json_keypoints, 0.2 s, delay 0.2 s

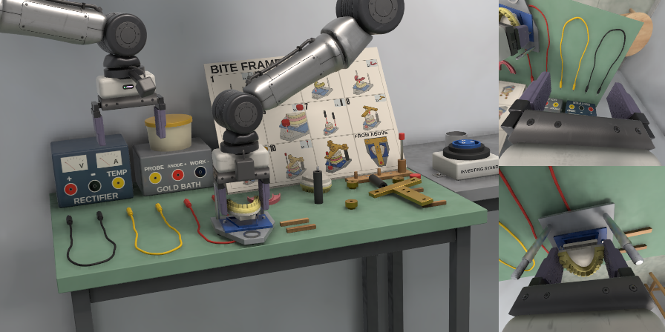R -33 2 902, 0 0 -100, -10 -99 0, 66. L -7 190 1054, 0 0 -100, 0 100 0, 94. Base. Camera -1326 369 1337, 93 -27 -26, -30 -95 -6
{"right": {"points": [-33.5, 1.9, 1022.2, -28.9, 44.8, 902.2, -37.7, -40.9, 902.2]}, "left": {"points": [-7.1, 190.1, 1173.6, -7.1, 247.2, 1053.6, -7.1, 133.2, 1053.5]}, "base": [0.0, 0.0, 0.000]}

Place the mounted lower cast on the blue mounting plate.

{"right": {"points": [-33.5, 1.9, 1019.2, -29.3, 40.2, 899.2, -37.2, -36.4, 899.2]}, "left": {"points": [-7.0, 190.2, 1173.6, -7.0, 247.2, 1053.6, -7.0, 133.2, 1053.5]}, "base": [0.0, -0.2, 0.000]}
